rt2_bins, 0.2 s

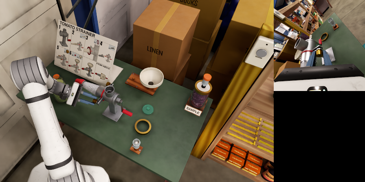R 479 6 155, -3 -91 -41, -70 31 -64, 24. Camera -137 -260 1111, 59 4 -81, 9 -100 2

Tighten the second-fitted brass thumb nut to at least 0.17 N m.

0 128 128 128 129 129 128 219
